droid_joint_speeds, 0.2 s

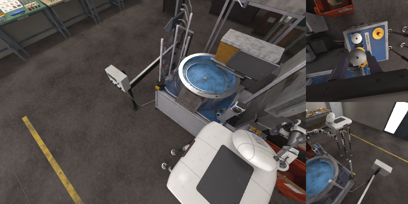R joints 74 102 -80 78 -80 102 -87, 724 -325 172, -1 0 -100, -100 -5 1, 45. Torso joints 660. Base. Camera -214 325 1235, 34 33 -88, 68 -73 -1

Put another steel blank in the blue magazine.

[0.09, -0.26, -0.20, 0.09, -0.21, -0.25, -0.07, 0.69, 0.000, 0.000, 0.000, 0.00]
